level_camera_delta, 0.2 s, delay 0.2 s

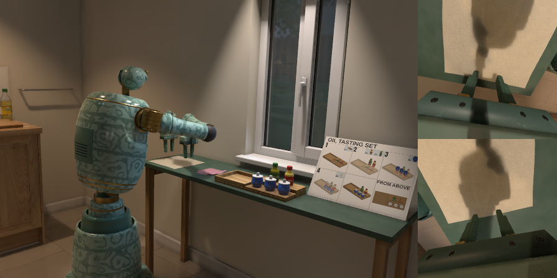R -107 476 2137, -1 100 0, 70 0 71, 39. L -239 472 2267, 0 100 1, -70 1 -72, 39. Base. Camera 1314, 1 17 99, 100 -3 0

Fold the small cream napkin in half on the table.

R496515502500499500500 L498517500500499500500 B500500500
